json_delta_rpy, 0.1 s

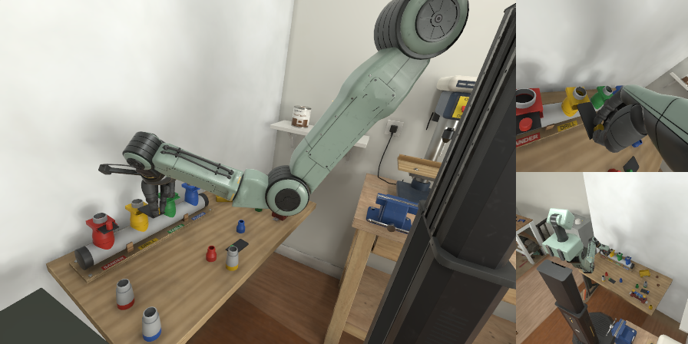R 641 106 184, 0 0 -100, 49 -87 0, 5, tips 20 43 148, 31 69 150, 8 66 150, -14 52 67. Base. Camera 120 588 610, 35 -85 -38, -90 -41 10

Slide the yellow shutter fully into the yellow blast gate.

{"arm": {"position": {"x": 0.3, "y": 0.1, "z": -2.2}, "rotation": {"roll": -0.4, "pitch": 0.5, "yaw": 0.0}, "grip": 0.00}}
